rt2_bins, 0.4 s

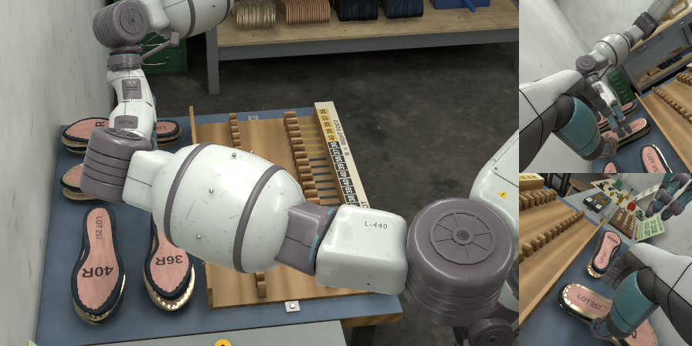R 788 -62 73, 0 3 -100, -4 100 3, 69, tips 22 14 153, 30 103 155, 5 104 155. L 782 109 210, -1 -42 -91, -1 91 -42, 40, tips 22 -28 153, 30 -88 155, 6 -89 155. Base. Camera 712 1062 993, -10 -75 -66, -99 12 1

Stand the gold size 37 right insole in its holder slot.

0 128 128 127 128 128 128 98 128 128 128 128 128 128 128 128 128 128 128 128 128 128 128 176 128 129 128 128 128 128 128 128 128 128 128 128
